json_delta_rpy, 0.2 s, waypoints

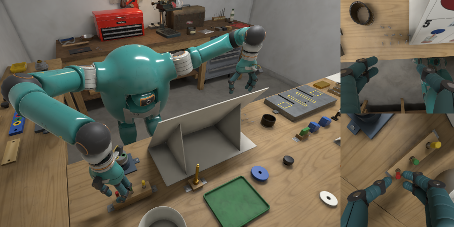R 603 -184 75, 0 0 -100, 53 84 0, 20, tips 0 -19 145, 12 18 147, -12 18 147. L 338 425 159, -1 -1 -100, 0 -100 1, 74, tips 0 46 145, 12 -45 146, -12 -45 146. Base. Camera 930 -119 603, -74 25 -62, 33 94 -1

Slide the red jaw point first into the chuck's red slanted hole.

{"right": {"position": {"x": 0.0, "y": 0.0, "z": -4.0}, "rotation": {"roll": 0.0, "pitch": -0.2, "yaw": -0.1}, "thumb": {"thumb_x": 0.0, "thumb_y": 0.2, "thumb_z": -0.3}, "index": {"index_x": 0.0, "index_y": 0.3, "index_z": -0.4}, "middle": {"middle_x": 0.0, "middle_y": 0.3, "middle_z": -0.4}}, "left": {"position": {"x": -0.2, "y": 0.1, "z": 0.0}, "thumb": {"thumb_x": 0.0, "thumb_y": -0.2, "thumb_z": -0.5}, "index": {"index_x": 0.0, "index_y": -0.2, "index_z": 0.0}, "middle": {"middle_x": 0.0, "middle_y": -0.2, "middle_z": 0.0}}, "base": {"forward": -0.2, "left": 0.2, "turn_left": 0.0}}
